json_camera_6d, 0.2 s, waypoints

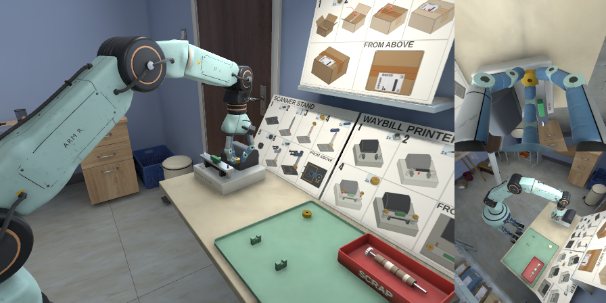R 30 22 888, 1 94 33, -100 -2 7, 19, tips 0 -18 146, 15 8 146, -16 9 147. Base. Camera 488, -5 -93 -37
{"arm": {"position": [0.030, 0.022, 0.888], "rotation": [-0.072, 0.329, -0.942, -0.997, -0.019, 0.070], "gripper": 0.019, "thumb": [0.000, -0.018, 0.146], "index": [0.015, 0.008, 0.146], "middle": [-0.016, 0.009, 0.147]}, "base": [0.000, 0.000, 0.000]}

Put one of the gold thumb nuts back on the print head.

{"arm": {"position": [-0.010, -0.004, 0.931], "rotation": [0.249, 0.317, -0.915, -0.969, 0.089, -0.232], "gripper": 0.005, "thumb": [0.000, -0.007, 0.142], "index": [0.003, 0.002, 0.140], "middle": [-0.001, 0.000, 0.139]}, "base": [0.000, 0.000, 0.000]}
